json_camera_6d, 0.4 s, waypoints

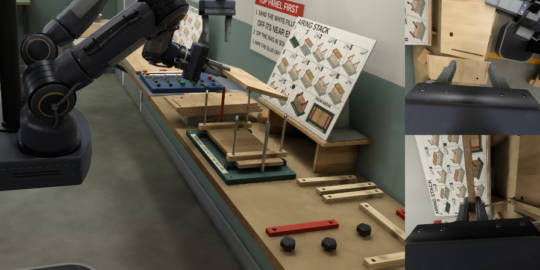R 69 -193 1493, 93 28 23, -33 91 25, 12. L 47 -315 1595, -1 97 23, -90 9 -42, 66. Base. Camera 606, 8 -93 -36
{"right": {"position": [0.069, -0.193, 1.493], "rotation": [0.140, 0.314, -0.939, -0.331, 0.908, 0.255], "gripper": 0.012}, "left": {"position": [0.047, -0.315, 1.595], "rotation": [0.428, 0.207, -0.880, -0.904, 0.090, -0.419], "gripper": 0.066}, "base": [0.000, 0.000, 0.000]}

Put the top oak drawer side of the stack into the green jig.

{"right": {"position": [0.069, -0.192, 1.491], "rotation": [0.141, 0.314, -0.939, -0.332, 0.908, 0.254], "gripper": 0.000}, "left": {"position": [0.047, -0.314, 1.593], "rotation": [0.428, 0.208, -0.879, -0.904, 0.090, -0.419], "gripper": 0.066}, "base": [-0.010, -0.076, 0.000]}
